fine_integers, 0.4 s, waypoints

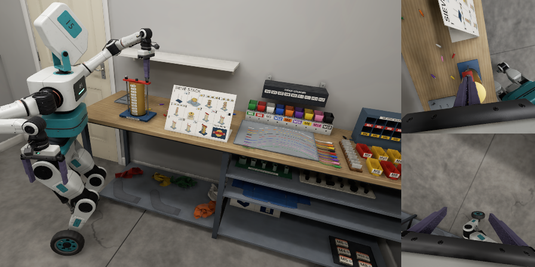R 131 -521 37, 0 0 -100, -99 13 0, 128. L 502 211 308, 0 0 -100, -47 -88 0, 3. Base. Camera 623 -1436 750, 14 88 -46, 99 -12 7
13064,-52059,3733,20710,-23581,-20,12800,50222,21131,30821,-30452,7655,68,291,0,0,0

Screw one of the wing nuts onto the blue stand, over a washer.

13060,-52066,3731,20709,-23582,-24,12800,50275,21146,30953,-30355,8149,49,4456,-1,-2,1
